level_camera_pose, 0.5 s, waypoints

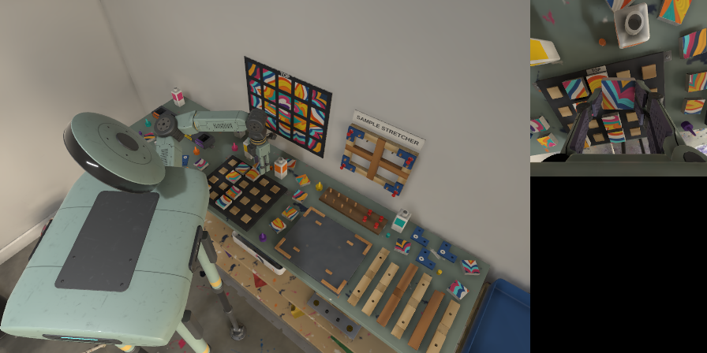R -64 1041 925, 0 100 0, 60 0 -80, 49. Base. Camera 1162, -3 77 64, 100 4 0
R484760481500600500560500420049 B500500500

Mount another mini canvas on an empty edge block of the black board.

R481760464500600500505500400042
